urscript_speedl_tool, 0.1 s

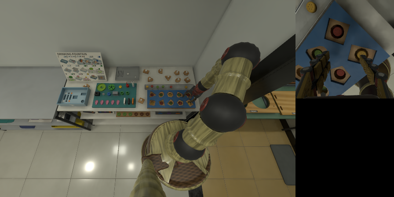R 376 988 452, -8 99 9, 70 12 -70, 70. Base. Camera 1867, 0 91 41, 100 0 0

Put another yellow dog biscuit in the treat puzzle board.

speedl(in_tool([0.004, -0.018, -0.036, -0.43, 0.06, 0.00]), a=5)
rq_move(120)
set_base([0.000, 0.000, 0.00])
